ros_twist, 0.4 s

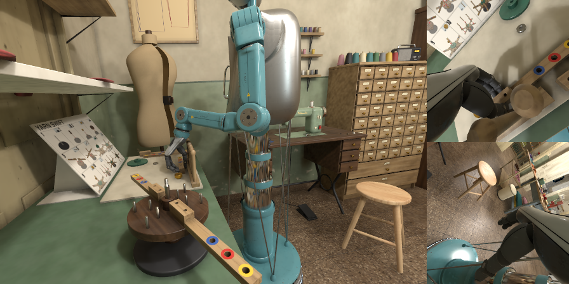R 2 -254 0, 3 28 -96, -100 -4 -4, 96, tips 15 -12 123, 21 106 124, 4 106 125. L 316 223 30, -29 -14 -95, -85 -41 32, 18, tips 16 -31 124, 24 -64 125, 6 -64 124. Base. Camera -15 970 329, 23 -94 -24, -97 -23 -5

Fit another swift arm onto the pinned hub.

right_twist: {linear: {x: 0.000, y: 0.000, z: 0.000}, angular: {x: 0.00, y: 0.00, z: 0.00}}
right_gripper: {position: 0.096}
right_thumb: {thumb_x: 0.000, thumb_y: 0.000, thumb_z: 0.000}
right_index: {index_x: 0.000, index_y: 0.000, index_z: 0.000}
right_middle: {middle_x: 0.000, middle_y: 0.000, middle_z: 0.000}
left_twist: {linear: {x: 0.032, y: 0.055, z: 0.074}, angular: {x: 0.01, y: -0.02, z: -0.12}}
left_gripper: {position: 0.003}
left_thumb: {thumb_x: 0.000, thumb_y: 0.000, thumb_z: 0.000}
left_index: {index_x: 0.000, index_y: 0.000, index_z: 0.000}
left_middle: {middle_x: 0.000, middle_y: 0.000, middle_z: 0.000}
cmd_vel: {linear: {x: 0.000, y: 0.000}, angular: {z: 0.000}}
